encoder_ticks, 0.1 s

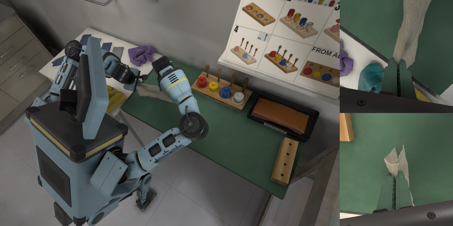R joints 143 34 -91 98 101 -92 138, 540 -141 957, 13 3 -99, -95 -28 -13, 2. L joints 145 16 -90 110 87 -98 18, 484 35 954, 41 14 -90, -87 -24 -43, 2. Torso joints 289. Base. Camera 93 -624 1813, 33 40 -85, 59 -79 -15
3680,2431,1008,3165,3199,1001,3623,2,3701,2231,1020,3297,3039,936,2254,2,289,0,0,2048

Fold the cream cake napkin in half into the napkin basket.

3679,2442,1015,3156,3191,1002,3564,0,3718,2195,1010,3296,3024,916,2322,0,289,0,0,2048
